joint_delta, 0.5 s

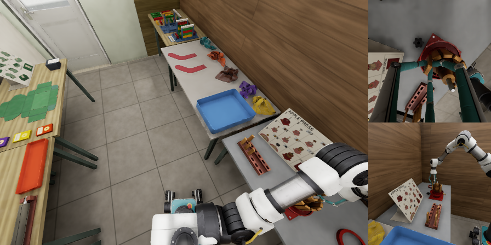R joints 153 39 90 94 41 55 -47, 136 -785 183, 0 0 -100, -35 94 0, 7, tips 0 -14 199, 7 5 197, -6 5 198. Torso joints 293. Base. Camera 115 -14 1048, 52 -1 -85, -3 -100 -1

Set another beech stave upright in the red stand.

R498512510502505484497493t500515495i500491498m500490498 B500500500
